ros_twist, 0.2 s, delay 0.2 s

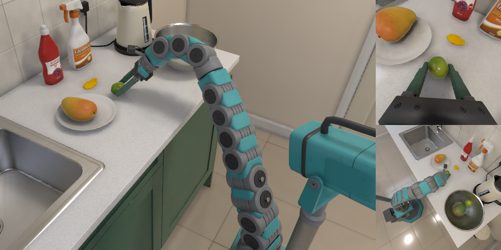R 701 -100 935, 60 36 -71, 52 -86 0, 51. Camera 8 782 1707, 32 -69 -64, -88 -46 6

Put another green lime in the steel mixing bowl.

twist: {linear: {x: -0.001, y: -0.006, z: 0.017}, angular: {x: 0.01, y: -0.02, z: -0.04}}
gripper: {position: 0.048}
